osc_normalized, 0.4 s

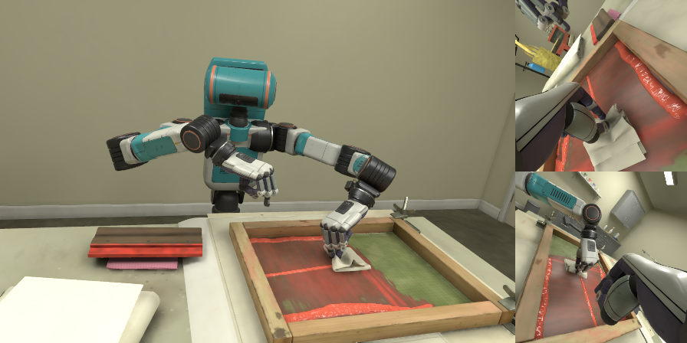R 689 -50 136, 18 30 -94, 49 79 35, 0, tips 21 45 80, 18 50 119, 6 37 87, -9 31 78, -20 32 71. L 741 125 21, 20 5 -98, -19 98 1, 0, tips 13 -39 122, 17 -54 121, 7 -33 72, -8 -29 64, -17 -31 57. Camera 1465 -303 504, -90 26 -34, 24 96 10

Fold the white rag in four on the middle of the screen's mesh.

[0.003, 0.001, 0.001, 0.000, 0.000, 0.001, 1.00, 0.000, 0.000, 0.000, 0.000, 0.000, 0.000, 0.000, 0.000, 0.000, 0.000, 0.000, 0.000, 0.000, 0.000, 0.000, -0.004, 0.018, 0.086, 0.000, 0.000, 0.001, 1.00, 0.000, 0.000, 0.000, 0.000, 0.000, 0.000, 0.001, 0.002, -0.008, 0.000, 0.000, 0.000, 0.000, 0.000, 0.000]
